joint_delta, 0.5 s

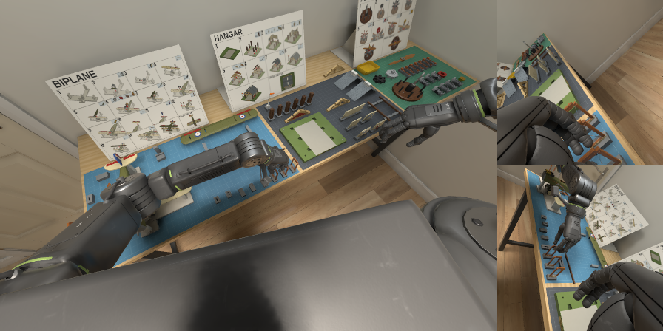R joints 72 114 -81 113 129 -66 -72, 301 -450 1045, 0 0 -100, 50 87 0, 50, tips 13 8 104, 20 70 105, 5 70 105, -8 34 55, -18 33 50. L joints 46 7 -79 98 41 -62 10, 366 -168 874, 0 0 -100, -27 96 0, 14, tips 13 -26 105, 20 -52 106, 5 -53 105, -8 -34 56, -18 -33 50. Torso joints 772. Base. Head -12 62. Camera 115 -17 1423, 46 -10 -88, -22 -98 0

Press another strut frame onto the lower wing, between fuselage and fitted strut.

R500500500500500500500501t500500500i500500500m500500500r500500499l500500500 L500500500499499501500487t500493500i500507500m500506500l501500499 B500500500
